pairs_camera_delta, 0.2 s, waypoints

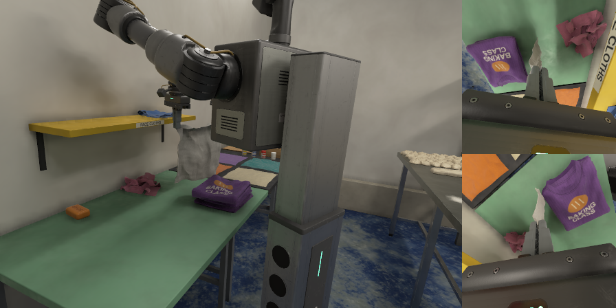R -54 -144 1242, -15 96 24, 71 27 -65, 3. L -218 -116 1076, -7 95 31, -71 -27 65, 3. Base. Camera 467, 6 -97 -23

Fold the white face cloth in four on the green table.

R: grip=-3 | L: position x=+0 y=+0 z=+0 grip=-2 | base forward=+0 left=+0 turn_left=+0.0
